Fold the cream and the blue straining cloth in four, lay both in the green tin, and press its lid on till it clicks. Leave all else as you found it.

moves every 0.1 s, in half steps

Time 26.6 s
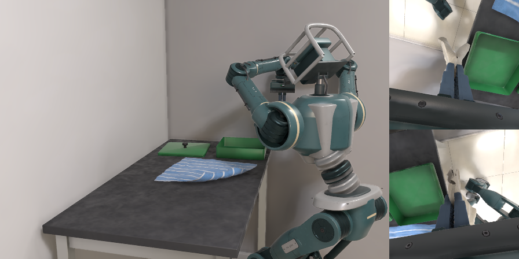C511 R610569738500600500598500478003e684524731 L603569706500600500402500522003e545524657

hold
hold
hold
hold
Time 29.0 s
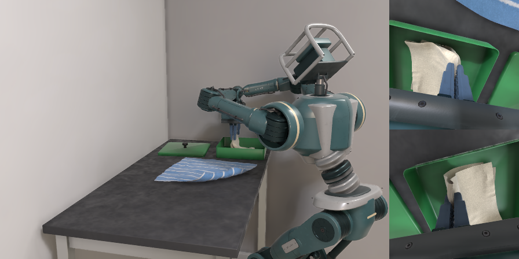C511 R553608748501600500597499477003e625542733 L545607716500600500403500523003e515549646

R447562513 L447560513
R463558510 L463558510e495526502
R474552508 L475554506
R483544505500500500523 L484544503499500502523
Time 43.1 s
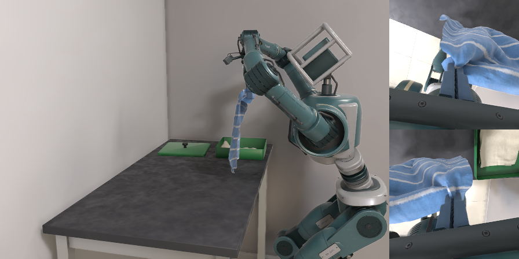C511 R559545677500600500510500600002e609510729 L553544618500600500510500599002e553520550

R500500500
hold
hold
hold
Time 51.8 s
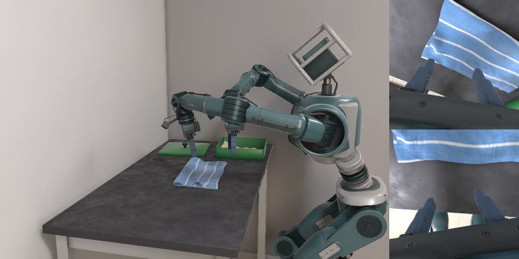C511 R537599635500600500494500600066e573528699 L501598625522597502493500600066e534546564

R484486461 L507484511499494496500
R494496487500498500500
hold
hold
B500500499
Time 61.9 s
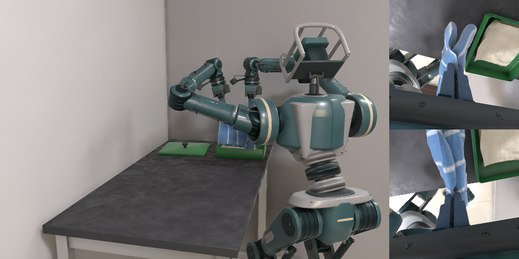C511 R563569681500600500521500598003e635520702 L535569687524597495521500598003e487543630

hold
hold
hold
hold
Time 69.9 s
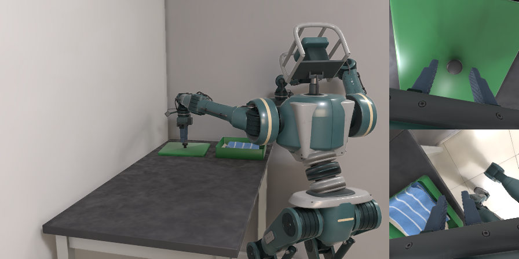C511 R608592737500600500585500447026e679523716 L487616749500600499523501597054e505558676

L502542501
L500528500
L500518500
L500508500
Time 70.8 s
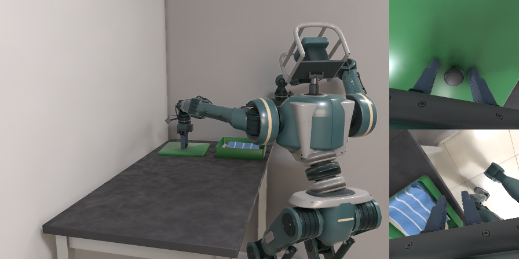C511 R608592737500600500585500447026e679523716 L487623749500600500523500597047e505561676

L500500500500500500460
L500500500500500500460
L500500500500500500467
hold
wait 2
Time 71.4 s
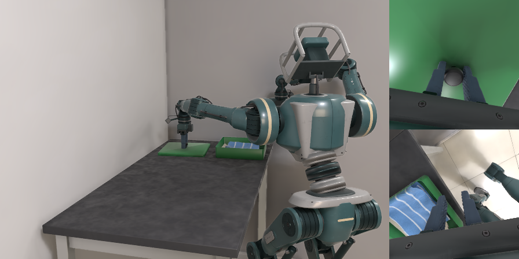C511 R608592737500600500585500447026e679523716 L487623749500600500523500597028e505561676

L500490500e502490501
L500474500e503480499
L499450502
L502432501
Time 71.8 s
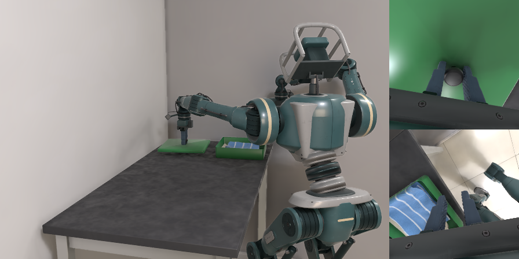C511 R608592737500600500585500447026e679523716 L487617749500600500523500597028e505558676

L513424498
L531426492
L558442486
L581458480500502500500e483460469
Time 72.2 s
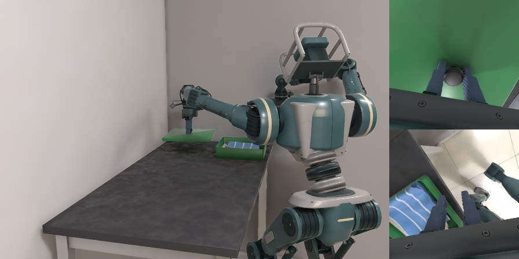C511 R608592737500600500585500447026e679523716 L495603747500600500523500597028e504550673

L602478477e485466469
L612490472501502498500e489474477
L618498472499502497500e496482486
L620502472499504497500e503486497
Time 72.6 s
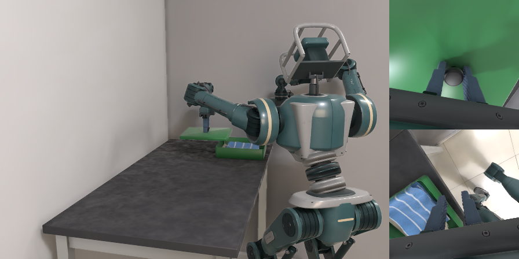C511 R608592737500600500585500447026e679523716 L518601741500600500524500597028e502545668

R500500500 L622502473e511484506
L620502472500504500500e517484512
L616504473e522484516
L611508474e524488521
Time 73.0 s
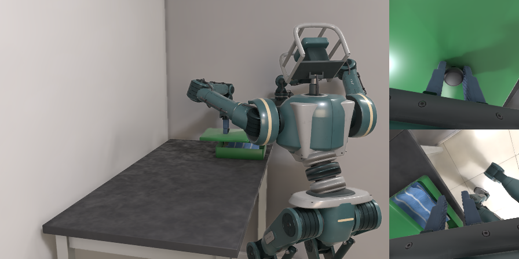C511 R608592737500600500585500447026e679523716 L543602736499600500526500596028e505541670

L597512477501502498500e526490524
L581514480
L558512486
L537508492
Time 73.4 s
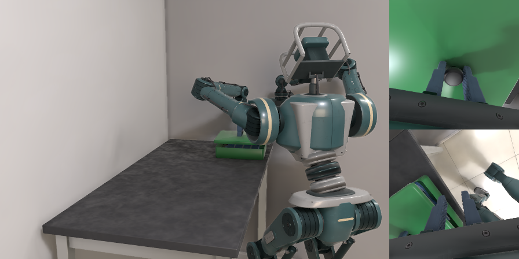C511 R608592737500600500585500447026e679523716 L558605732500600500527500596028e510540674

L518504496498502499500
hold
hold
hold
L497504501
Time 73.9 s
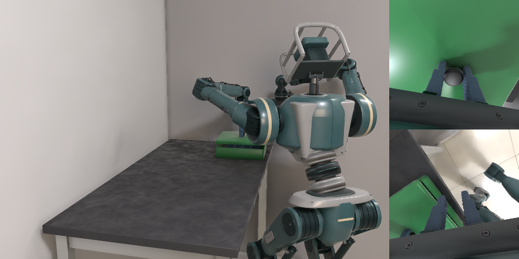C511 R608592737500600500585500447026e679523716 L559605732500600500528500596028e511540675

L497510501
L496518499
L496524499500502500500
L498526499
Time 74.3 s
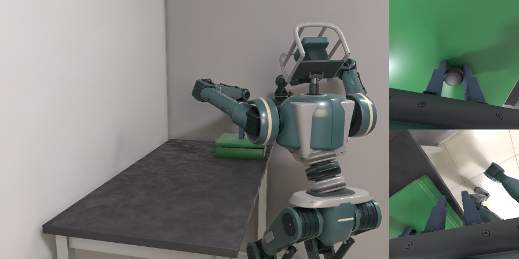C511 R608592737500600500585500447026e679523716 L559609732500600500528501596028e510542676

L500524500
L500518500
L500512500
hold
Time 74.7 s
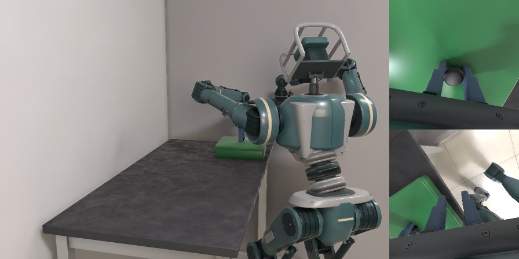C511 R608592737500600500585500447026e679523716 L559612732500600500529500596028e510544676

hold
L498512499e501498498
L498518499
L498530499
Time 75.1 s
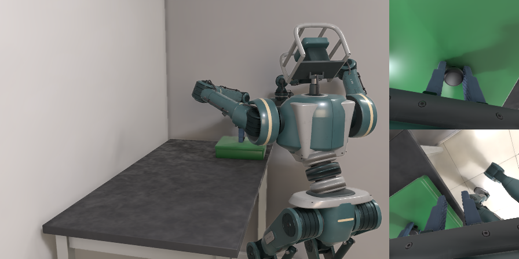C511 R608592737500600500585500447026e679523716 L559612732500600500529500596028e510543676

L498538499500500500500
L498540499
hold
hold
L498532499
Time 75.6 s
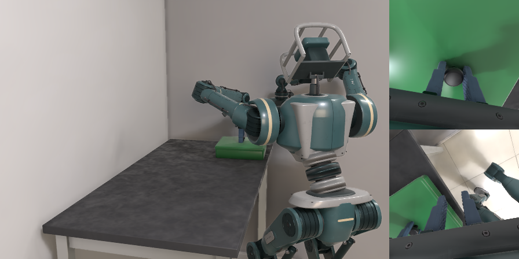C511 R608592737500600500585500447026e679523716 L559612732500600500529500596028e510543676

L498524499
L498512499
L498500499
L498492499
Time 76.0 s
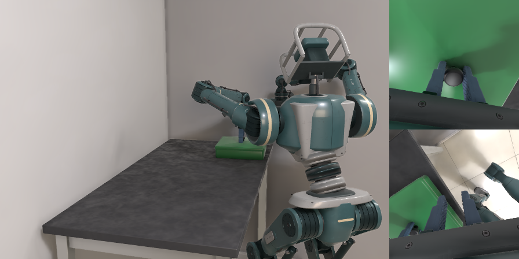C511 R608592737500600500585500447026e679523716 L559612732500600500529500596028e510543676

L500488500
L500486500
L500492500
hold
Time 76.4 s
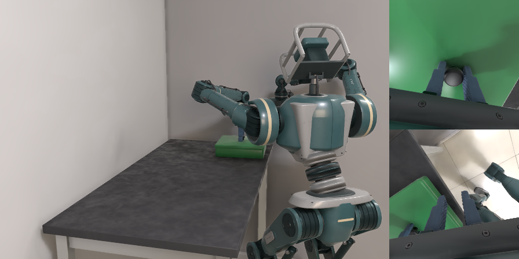C511 R608592737500600500585500447026e679523716 L559611732500600500529500596028e510543676

hold
L502500501
L502504501
L500508500
L498510499500500500528
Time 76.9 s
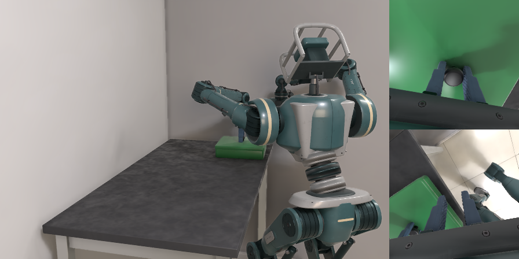C511 R608592737500600500585500447026e679523716 L559612732500600500529500596029e510543676

hold
hold
hold
hold
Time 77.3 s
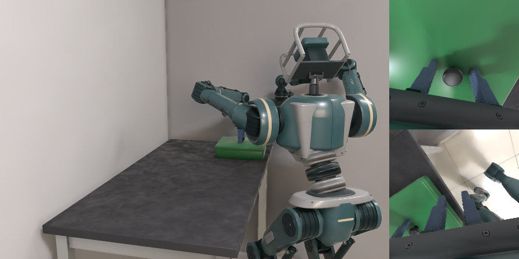C511 R608592737500600500585500447026e679523716 L559612732500600500529500596056e510544676

hold
hold
L500492500
L501476498e505482498
L504450495
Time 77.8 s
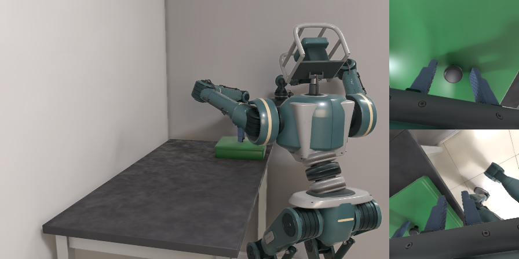C511 R608592737500600500585500447026e679523716 L559609731500600500529500596056e510542676

L508430488
L515416476
L521412465e502456475
L523420459e504458476
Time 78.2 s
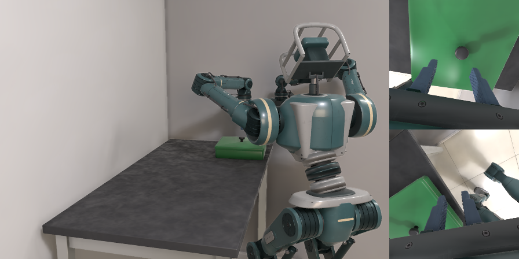C511 R608592737500600500585500447026e679523716 L562592726500600500529500596056e510535672

L522434463e503466480
L512462477
hold
hold
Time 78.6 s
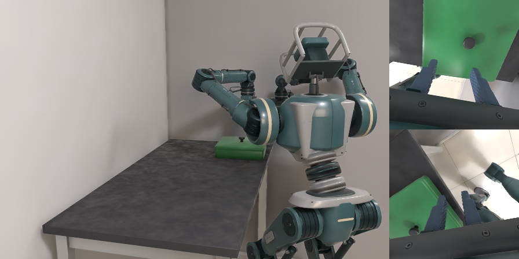C511 R608592737500600500585500447026e679523716 L564585722500600500529500596056e510530669

hold
hold
hold
hold
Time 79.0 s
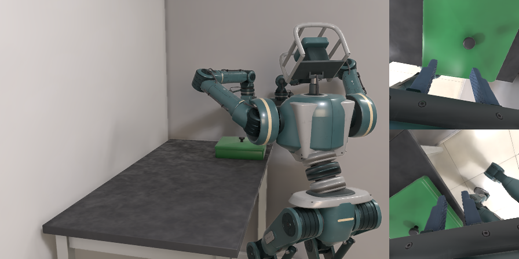C511 R608592737500600500585500447026e679523716 L564585722500600500529500596056e510530669

hold
hold
hold
hold
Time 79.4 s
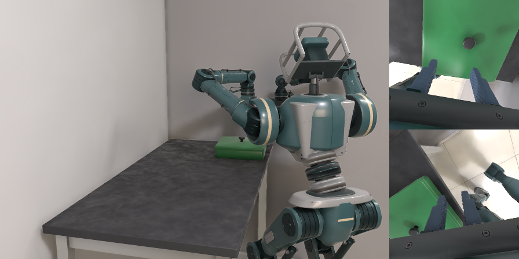C511 R608592737500600500585500447026e679523716 L564585722500600500529500596056e510530669

done
